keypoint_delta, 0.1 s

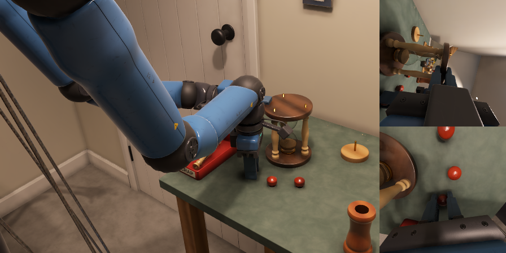R 73 703 906, 0 100 0, -27 0 -96, 23. L 126 571 1001, 90 0 -44, 0 -100 0, 13. Base. Camera 718, -6 52 85, 99 12 0

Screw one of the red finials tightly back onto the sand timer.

R500497500494500479506500521 L500500500500512500500486500 B500500500
